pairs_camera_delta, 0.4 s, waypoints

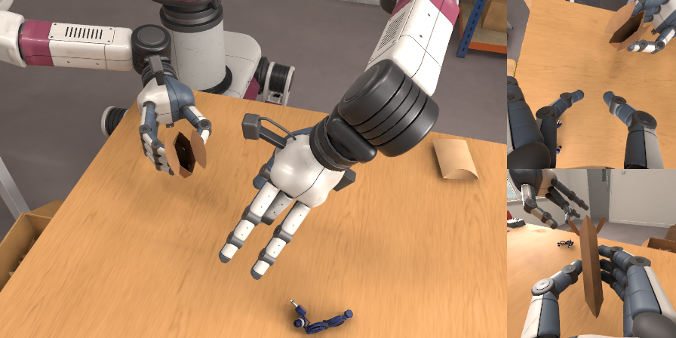R -112 -23 740, 30 81 -50, -95 23 -21, 20, tips 0 -20 145, 23 18 147, 0 18 147, -23 18 147. L 5 37 634, -53 41 74, 24 -77 60, 29, tips 0 27 145, 23 -103 129, 0 -19 146, -23 -103 129. Camera 643, 0 -68 -73

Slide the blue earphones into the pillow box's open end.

R: position x=+0 y=+0 z=+0 grip=-15 thumb thumb_x=+0 thumb_y=+6 thumb_z=-2 index index_x=+0 index_y=-5 index_z=-1 middle middle_x=+0 middle_y=-4 middle_z=-1 ring ring_x=+0 ring_y=-4 ring_z=-1 | L: position x=+15 y=+35 z=-3 rotation rx=-6.3 ry=+17.0 rz=+0.2 grip=-17 thumb thumb_x=+0 thumb_y=-9 thumb_z=-2 index index_x=+0 index_y=+6 index_z=+5 middle middle_x=+0 middle_y=+11 middle_z=-4 ring ring_x=+0 ring_y=+5 ring_z=+5
